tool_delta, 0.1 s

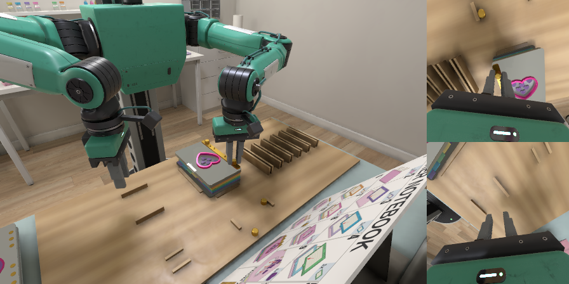R -198 330 365, 0 100 -1, 10 -1 -99, 24. L 54 375 488, 0 100 0, -99 0 -16, 13. Base. Camera 449, 0 55 84, 100 0 0

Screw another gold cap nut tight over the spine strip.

R500500500 L500501499500500500515 B500500500
